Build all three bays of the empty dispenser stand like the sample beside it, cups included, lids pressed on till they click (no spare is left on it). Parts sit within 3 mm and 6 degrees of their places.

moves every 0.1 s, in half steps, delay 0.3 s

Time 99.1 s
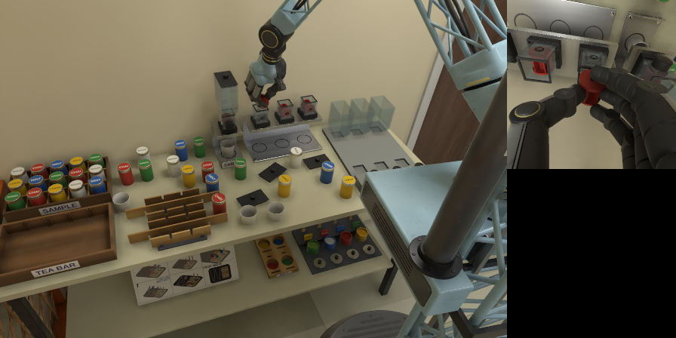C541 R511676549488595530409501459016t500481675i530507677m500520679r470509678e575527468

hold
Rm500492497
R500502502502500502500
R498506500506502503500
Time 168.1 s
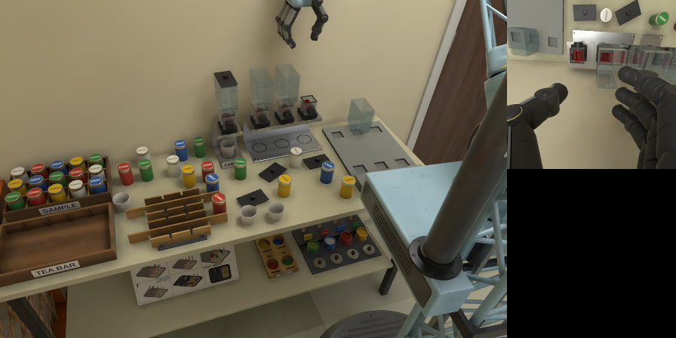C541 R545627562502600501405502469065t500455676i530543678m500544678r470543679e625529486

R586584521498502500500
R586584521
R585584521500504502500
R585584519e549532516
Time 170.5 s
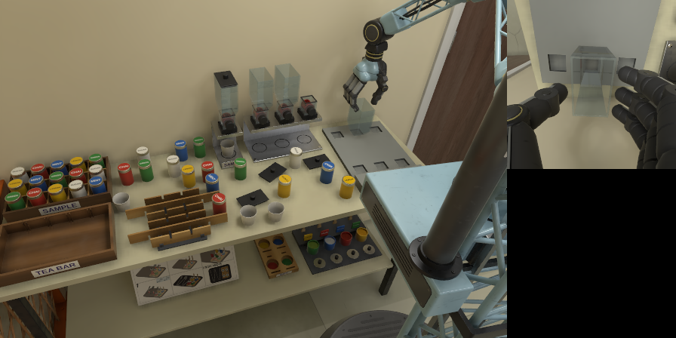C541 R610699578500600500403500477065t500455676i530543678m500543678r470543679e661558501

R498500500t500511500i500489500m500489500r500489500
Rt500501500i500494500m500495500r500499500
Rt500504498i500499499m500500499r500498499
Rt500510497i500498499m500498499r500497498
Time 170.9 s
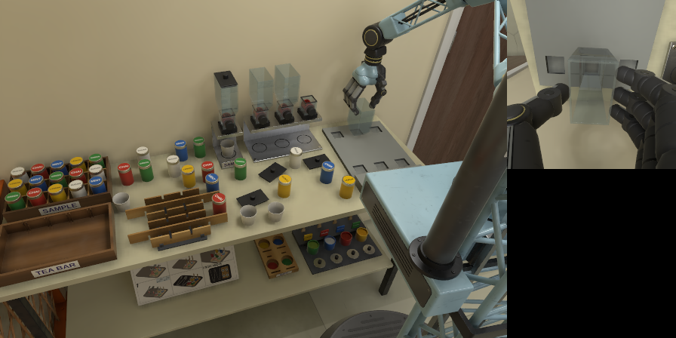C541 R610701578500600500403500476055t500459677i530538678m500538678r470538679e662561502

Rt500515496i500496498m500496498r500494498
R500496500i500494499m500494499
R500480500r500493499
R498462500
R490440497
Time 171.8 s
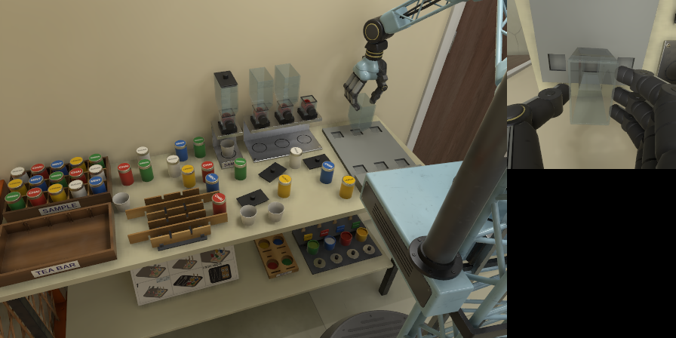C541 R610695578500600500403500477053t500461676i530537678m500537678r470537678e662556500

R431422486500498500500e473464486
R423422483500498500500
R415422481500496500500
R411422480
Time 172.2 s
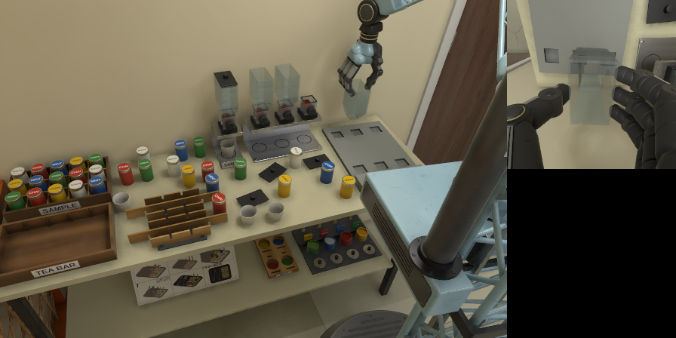C541 R600678576500600500403500476053t500461676i530537678m500537678r470537678e657547496

R409422482500496500500
R409426482e453480492
R405432482498496500500e452486496
R405448480498496500500e450492500
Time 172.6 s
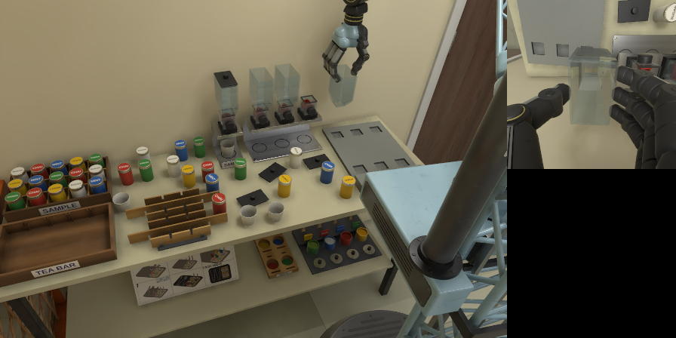C541 R582661572500600501403500474053t500461676i530537678m500537678r470537678e649539492

R413470481500496500500e451498504
R443502487
R474524496500498500500
R496524500
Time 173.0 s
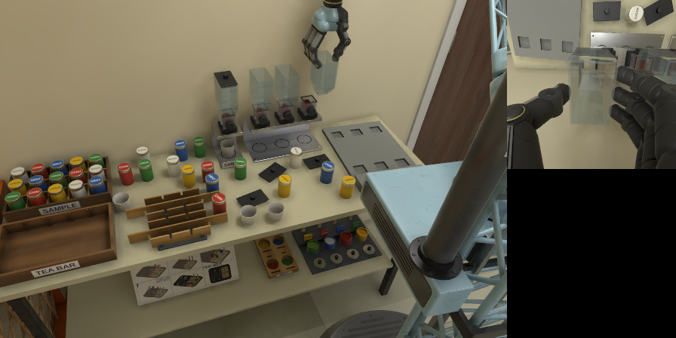C541 R563647568500600500404500471053t500461676i530537678m500537678r470537678e638535491

R500510500
hold
hold
hold
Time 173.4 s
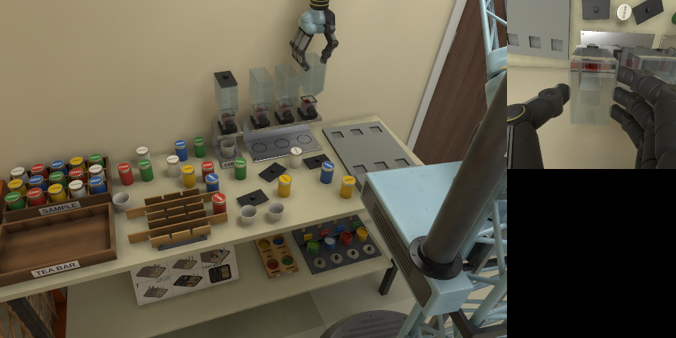C541 R555650567501600500405500470053t500461676i530537678m500537678r470537678e633537493

R502504500500498502500
R502508498
R502512498
R500510500
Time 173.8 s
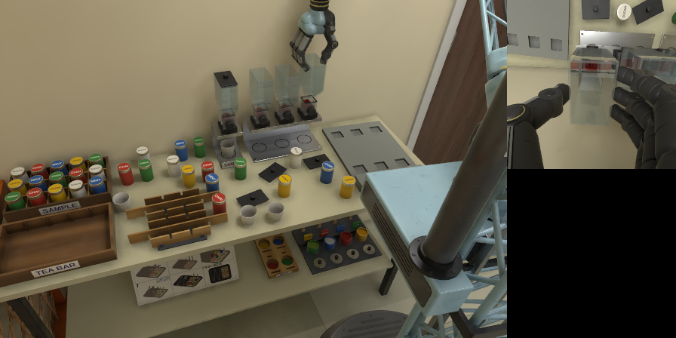C541 R555650566500600500405500469053t500461676i530537678m500537678r470537678e633537493

R498510500
R500510500
R502510500
R502510500
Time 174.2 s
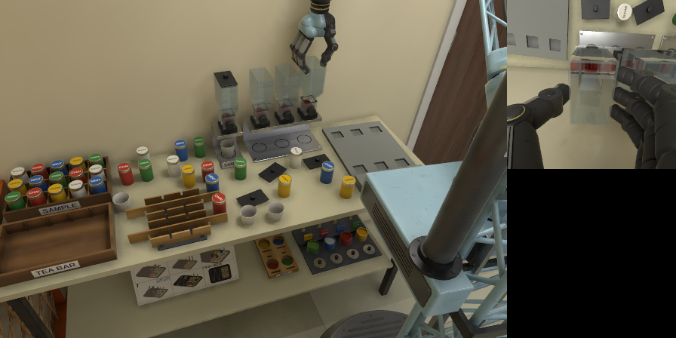C541 R555653566499600500405499469053t500461676i530537678m500537678r470537678e634538494

R500510498
R500510498
R502508498
R502504500
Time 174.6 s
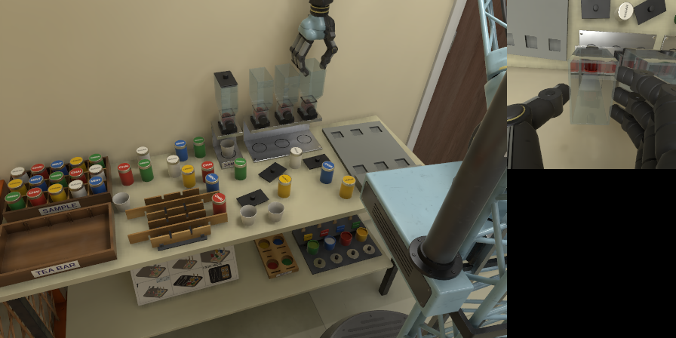C541 R555655566499600500405499469053t500461675i530537678m500537678r470537678e633539494

hold
hold
Rt500511498
Rt500505499i500497499m500497499r500497499
Rt500499500i500501500m500501500r500501500
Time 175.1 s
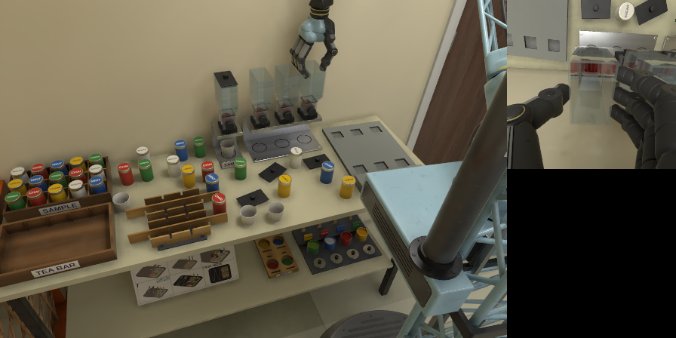C541 R555657566499600500405499469054t500460676i530538678m500538678r470538678e633540495

hold
Ri500501500m500501500r500501500
Rt500499500i500501500m500501500r500501500
Ri500502500m500502500r500502500
Rt500495500i500505500m500505500r500505500
Rt500494500
Rt500496500
hold
R500486500
R500464498i500499500m500499500r500499500
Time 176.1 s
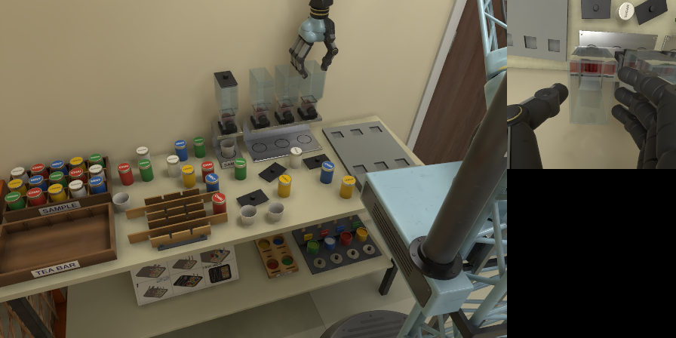C541 R555656566499600500405499469064t500455676i530543678m500543678r470543678e633540495

R503444488500502502500t500504500i500496500m500496500r500496500
R508436473500506500500t500507500i500493500m500493500r500492500
R519448445500512500500t500510500i500490500m500490500r500490500e522446454
R526470412500522500500t500512500i500488500m500489500r500489500e529436440
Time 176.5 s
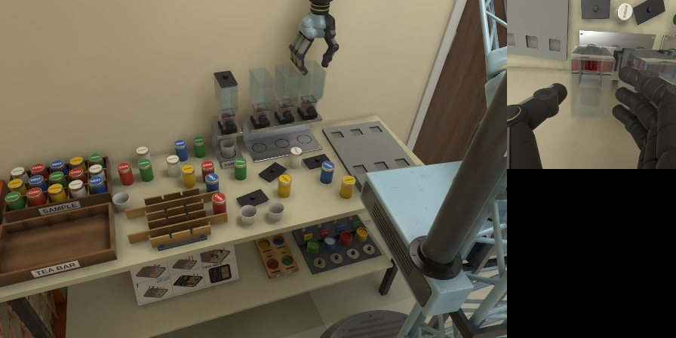C541 R555652566499600500405499469065t500454676i530543678m500543678r470543678e634538493

R523506394500530500500t500512500i500488500m500488500r500488500
R505538390498534500500t500511500i500495500m500494500r500495500
R478566400498536500500t500505500i500495500m500495500r500495500
R461582416498536500500t500501500i500499500m500499500r500499500
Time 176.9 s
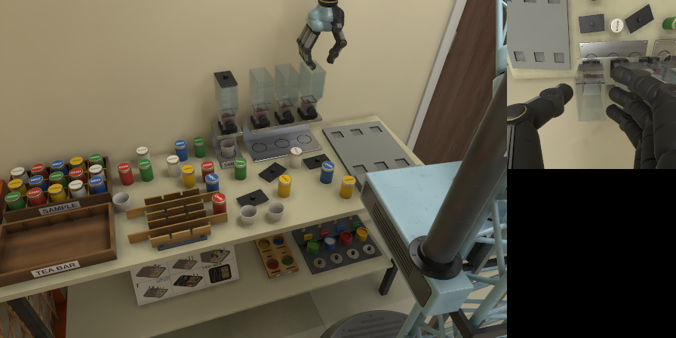C541 R559643552499600501402499481045t500464676i530532678m500533678r470532678e638527483

R450590427498534500500t500502499i500496499m500497499r500496499
R443596437498532500500t500501500i500498500m500499500r500498500
R441598443500530500500t500503500m500499500
R438596445500530500500t500506498i500497499m500497499r500497499e421534527
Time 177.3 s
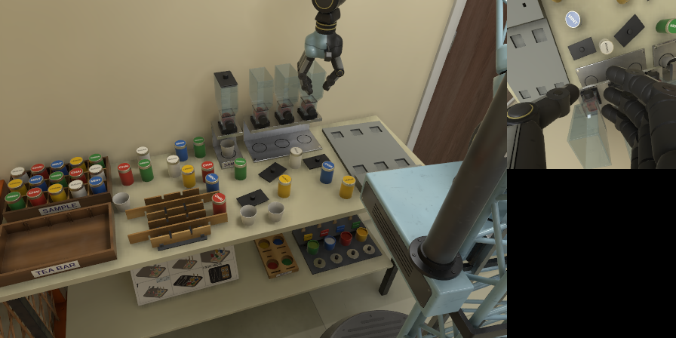C541 R554657532499600501400499507032t500471676i530527678m500527678r470527678e632519477

R438596447500530500500t500501500i500499500m500499500r500499500
R438598453500530502500
R437602459502532502500m500500501
R439606467502534500500
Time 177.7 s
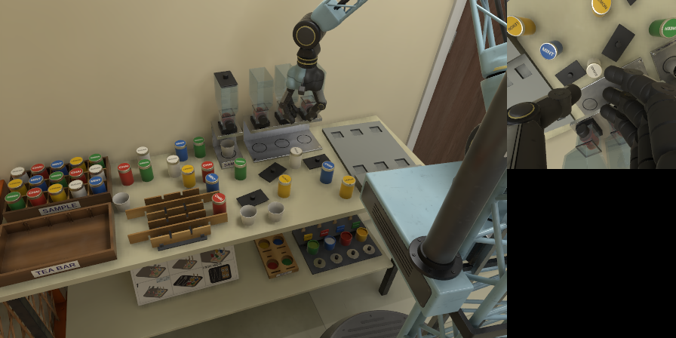C541 R541678520500600500404500530026t500475675i530524678m500525677r470524678e616525482

R441604485502534500500
R447602508502532500500e418576525
R462584523502528502500e444570525
R477558530502520502500
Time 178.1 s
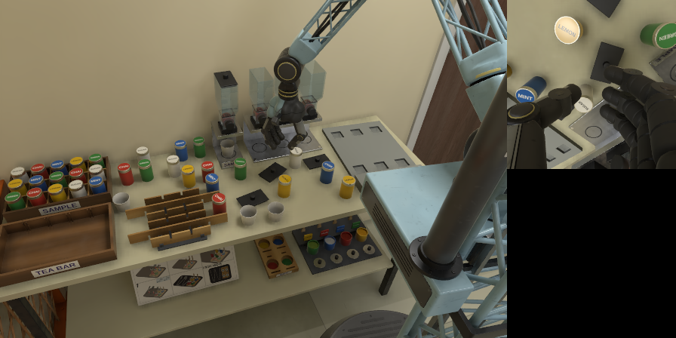C541 R528701512500600499414500552027t500474675i530524678m500525678r470524678e595536486

R488528525502510502500
R497510512
hold
hold
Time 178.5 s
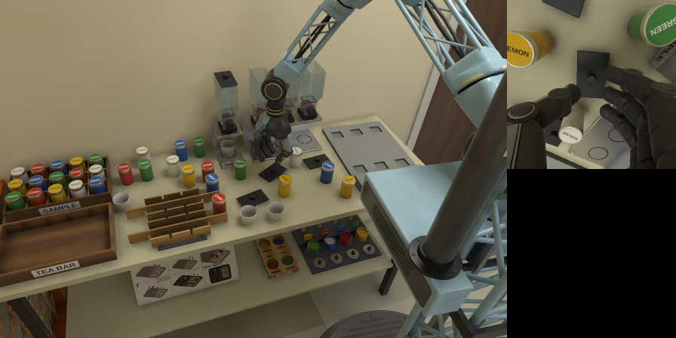C541 R521716516500600500425500566027t500474675i530524678m500525678r470524678e582550491

R500502500
R502514498500502500500
R504528498
R504536498500502500500
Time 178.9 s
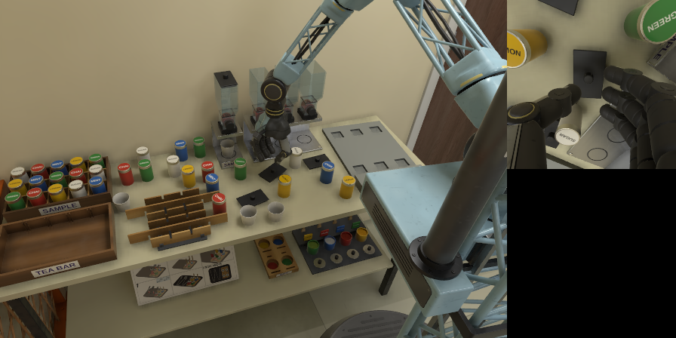C541 R521717517500600500425500566027t500474675i530524678m500525678r470524678e581552492

R504536498
R502532498
R500528500
R500516502
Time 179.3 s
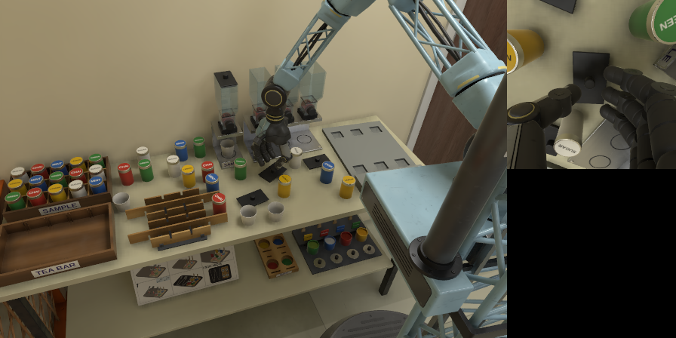C541 R521723517500600500426500568027t500474675i530524678m500525678r470524678e579555493

hold
hold
hold
R500502500
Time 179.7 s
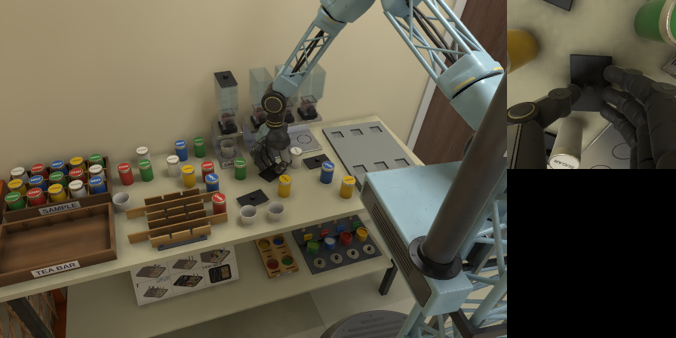C541 R521728517500600500426500567027t500474675i530524678m500525678r470524678e577559494

R502504500
R502506500
R500508500
R500508498
R500508498
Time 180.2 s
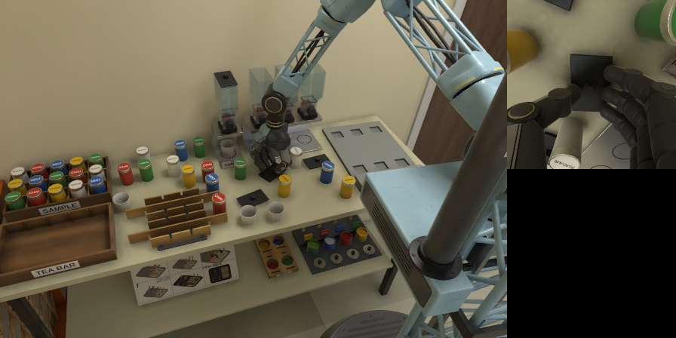C541 R522728517500600500426500567027t500474675i530524678m500525678r470524678e577559494

R500500500
Ri500501500r500501500
hold
hold
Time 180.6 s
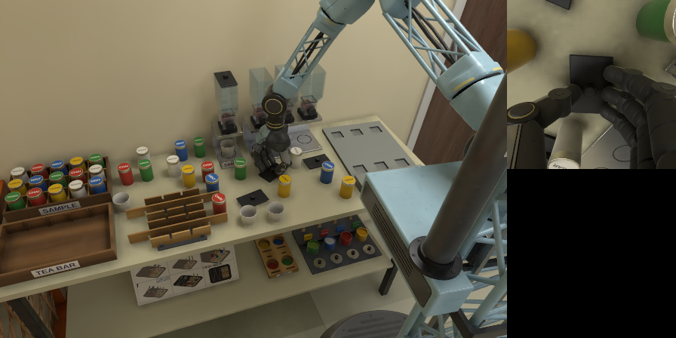C541 R522729517499600500426499567027t500474675i530524678m500524678r470524678e576560494

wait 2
R502500498i500499500m500499500r500499500
Rt500503501i500496500m500495500r500496500
Rt500504501i500495500r500495500
Ri500495500m500495500r500495500
Rt500505500i500495500m500495500r500495500
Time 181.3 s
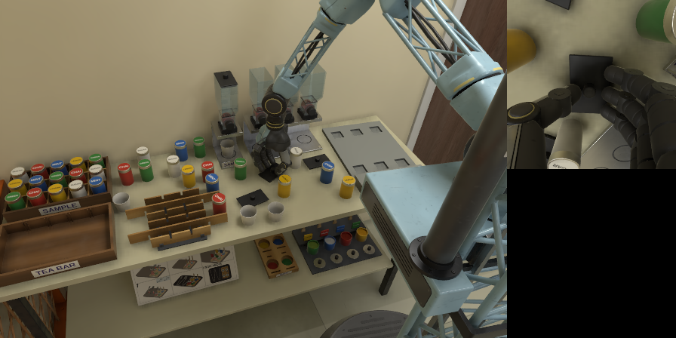C541 R522729517500600500426500567027t500474675i530525678m500524678r470525678e576560494

Rt500506500i500495500m500495500r500495500
Rt500506500i500495500m500495500r500495500
Rt500506500i500495500m500500499r500495500
Rt500501499i500495500m500500499r500495500
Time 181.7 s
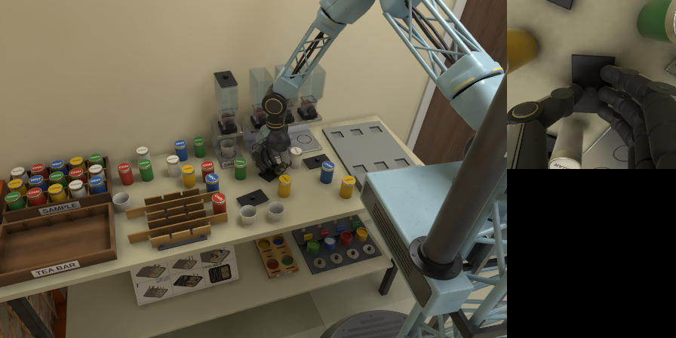C541 R522729517500600500426500567019t500477676i530519678m500519678r470519678e577560494

Ri500495500r500495500
Ri500495500r500495500
Ri500495500m500499500r500495500
R500500500t500502500i500500499r500500499
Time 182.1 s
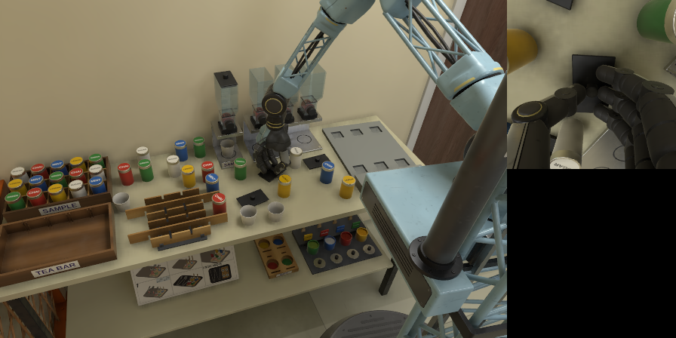C541 R522729517500600500426500567015t500481677i530514678m500519678r470514678e577560494

Rt500506498i500499499m500497499r500499499
Rt500510496i500498498m500495498r500498498
Rm500494498
R500498500t500508497r500497499
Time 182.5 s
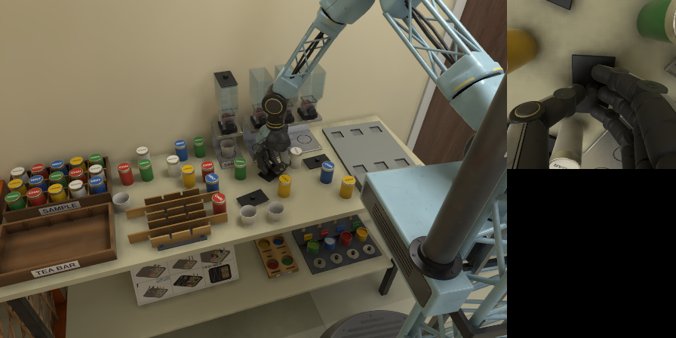C541 R522729517500600500426500567015t500480676i530509678m500519678r470509678e577560494

R500484500m500493498
R500464500t500504499m500494498r500500501
R500444500t500501500i500502501m500495498r500502501
R500430500
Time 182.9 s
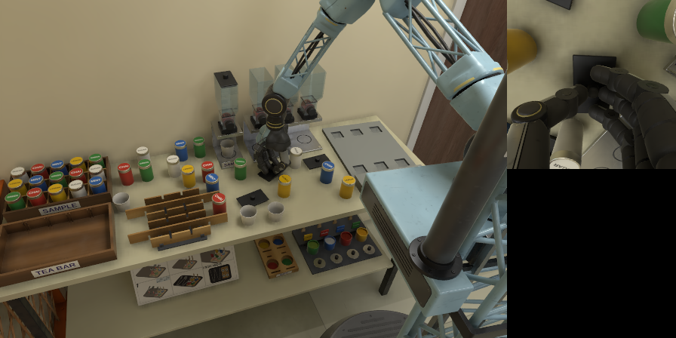C541 R522729517500600500426500567012t500484675i530507676m500519678r470507676e577560494

R500426500
R500424500t500503499m500495499
R502424502500500498500t500504499i500499500
R506422503t500505498m500494498r500499499e538454483
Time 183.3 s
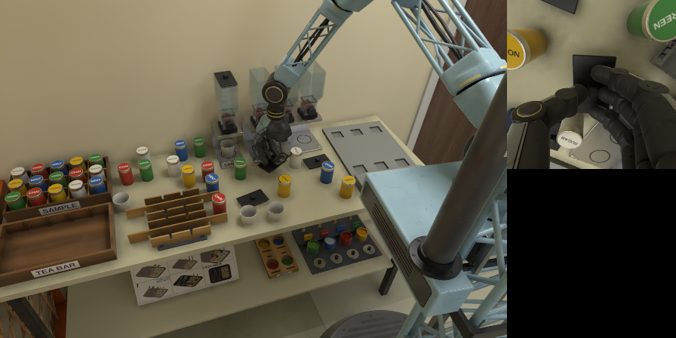C541 R522717517499600500426499567013t500482675i530508677m500519678r470508677e580552491

R510418503498496500500t500506498e546454484
R513414507498492500500t500507497i500498499m500493497r500498499e550452482
R519410512498490500500t500508497e554452480
R525410514500488500500m500492498e558452479
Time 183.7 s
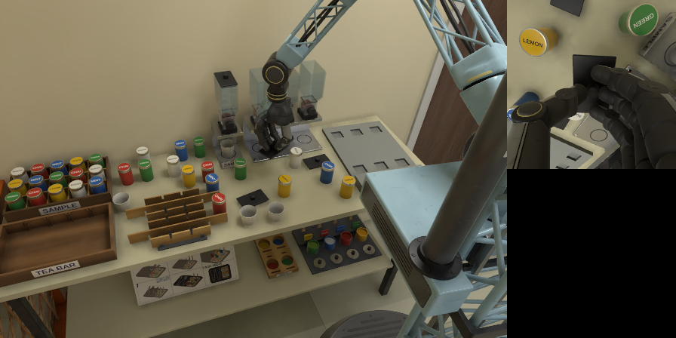C541 R522700517500600501426500567013t500483675i530508677m500519678r470508677e587541487

R536408521500482500500t500507498
R546408524498478500500t500506498
R556408531498472502500i500499500m500490497r500499500
R565410536498468502500
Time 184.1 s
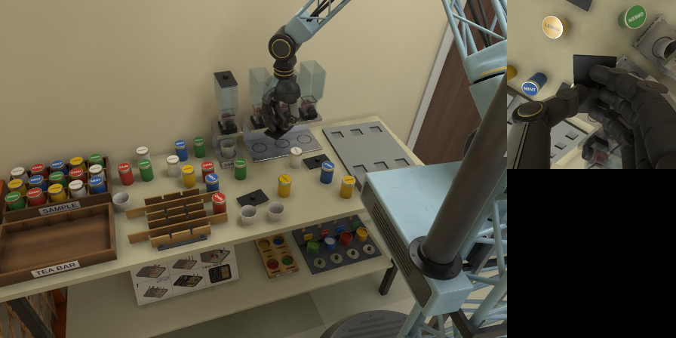C541 R527681519499600501421499561012t500484675i530507676m500520678r470506676e598530482

R573410540498464502500
R576412545498460500500
R578416553498458500500e586484485
R573420562498456502500
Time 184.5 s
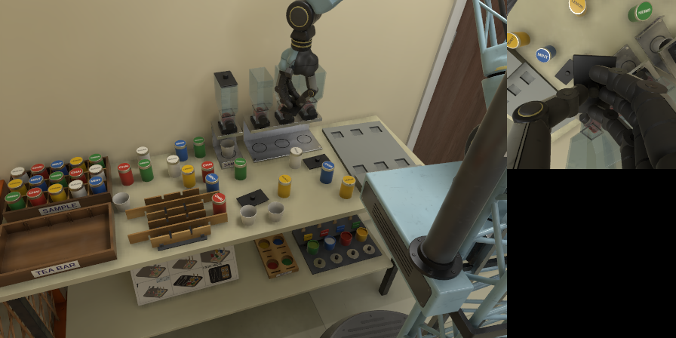C541 R539662526498600500410498543012t500484675i530506676m500520679r470506676e614521477

R561432581500450502500
R544446600500446502500
R519472612500450502500
R496494614500454502500
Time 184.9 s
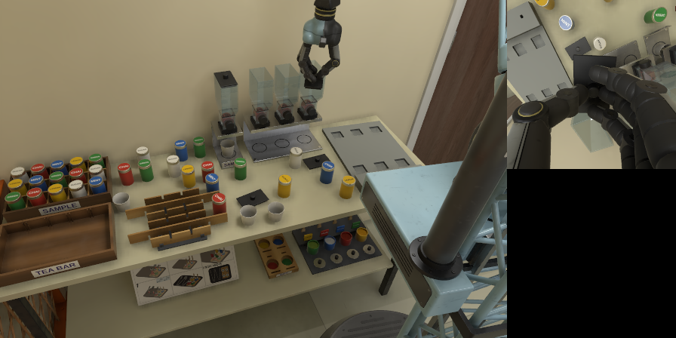C541 R555644538497600500401497512012t500484675i530506676m500520679r470505676e632516473

R486508593500464502500e496570566
R483512563502478502500e494554548
R491510533502490500500
R497504512502496500500
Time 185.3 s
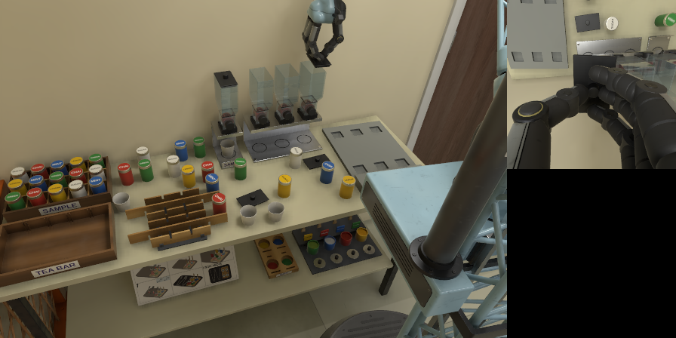C541 R558638560495600498403495477012t500484675i530506676m500520679r470505676e638526483

R498502502t500504499i500501501m500491497r500501501
R500500500502500500500t500501500i500502501m500492497r500502501
R500500500
R500504500
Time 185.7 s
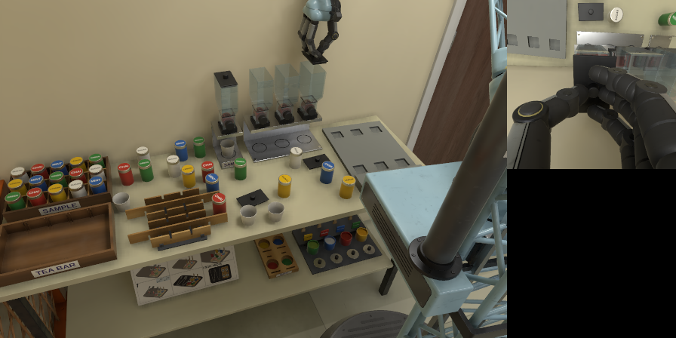C541 R556640566495600498405494469012t500484675i530506676m500520679r470505676e637534490

R500508500m500494498
R500512502
R498512502502500500500
R498510502502500498500
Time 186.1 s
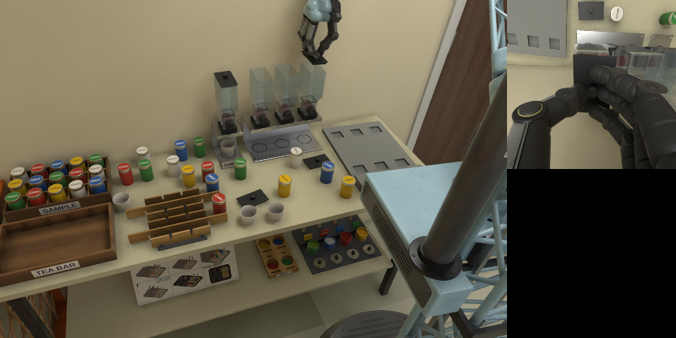C541 R556641566495600499405495469013t500482676i530507677m500519678r470507677e637534490

R498510500
R500510502
R502512502
R502510502
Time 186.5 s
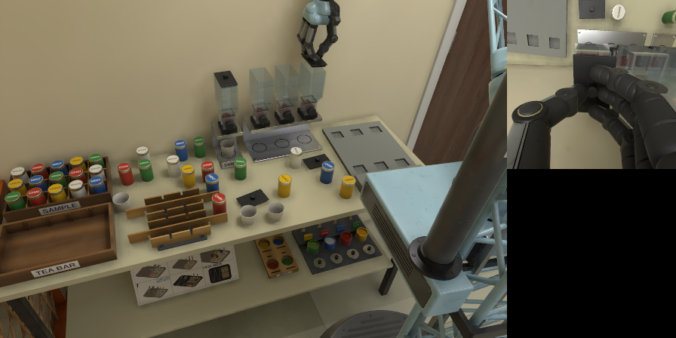C541 R556643567496600500405496469013t500482676i530507677m500519678r470507677e637534490

R500510500
R500510502
R500512500502500500500
R500512500
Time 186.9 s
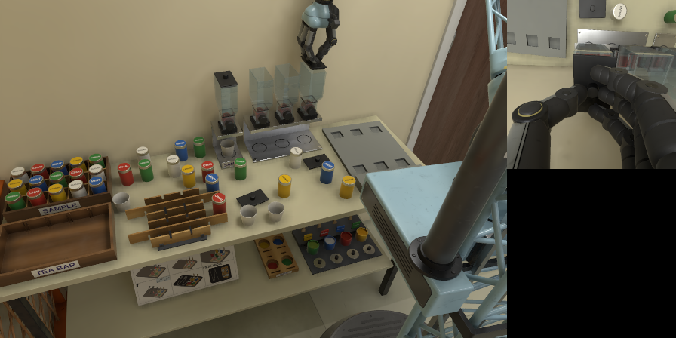C541 R556646567496600499405496469013t500482676i530507677m500519678r470507677e636535491

R500510500
R500510500
R500508500
hold
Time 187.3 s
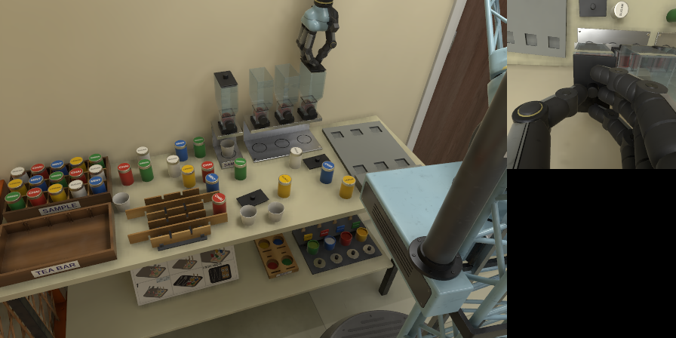C541 R556648567496600500405496469013t500482676i530507677m500519678r470507677e636536492

R500500500t500504498
hold
Rt500503499
hold
hold
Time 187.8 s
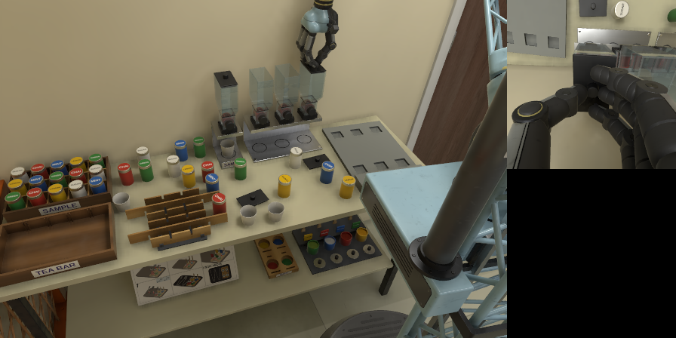C541 R556649567496600500405496469013t500482676i530507677m500519678r470507677e636537492

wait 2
R502504498
R502508498
R502512500498502500500t500504499
R500514500m500493498
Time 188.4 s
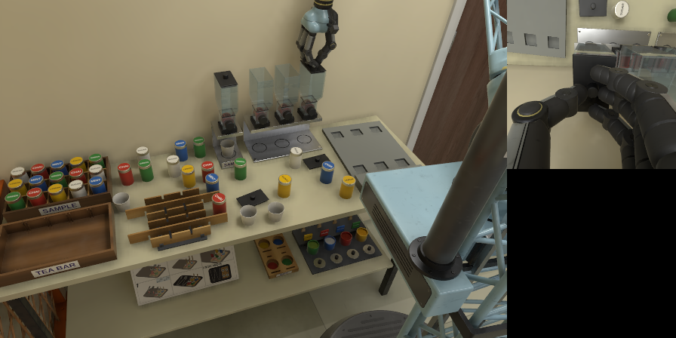C541 R556649567496600500405496469013t500482676i530507677m500519678r470507677e636537492

R502518500t500505499i500499500r500499500
R502522498t500506498m500491497
R498500500t500508497i500498499m500492498r500498499
hold
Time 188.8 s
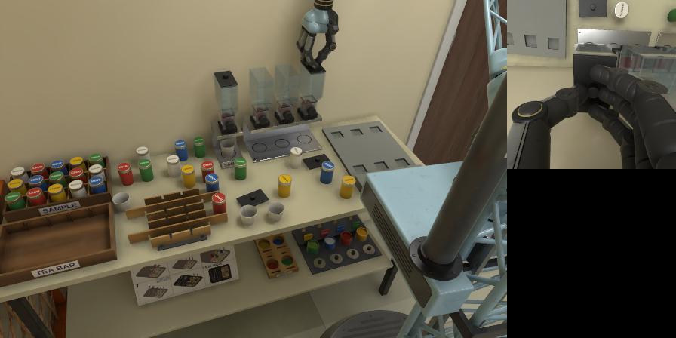C541 R556650567496600500405496470013t500483675i530507677m500520678r470507677e636537492

hold
hold
hold
hold
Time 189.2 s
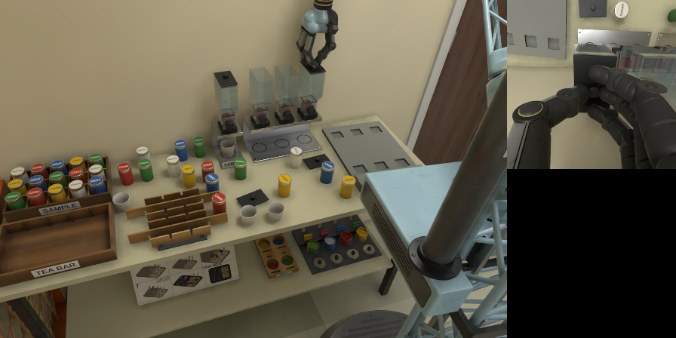C541 R556650567496600499405496470012t500485675i530506676m500520679r470505676e635537492

Rt500504499m500495499
Rt500501500m500499500
Rt500499500i500501500m500501500r500501500
hold
Rt500499500i500502500m500501500r500502500
Rt500498500i500502500m500501500r500502500
Rt500495500i500505500m500504500r500505500
Rt500490500i500512501m500507499r500512501
Rt500484500i500517501m500509499r500517501
Rt500483501i500516502r500516502
